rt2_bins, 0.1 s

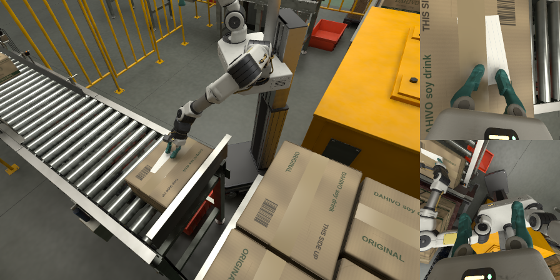R 338 51 1523, 0 0 -100, 0 -100 0, 72. L 492 375 1031, 51 30 -80, 50 -87 0, 20. Camera 397 994 1836, -9 -63 -77, -98 19 -5

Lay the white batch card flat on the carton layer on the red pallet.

0 128 128 128 128 128 128 0 131 132 133 128 128 128 183
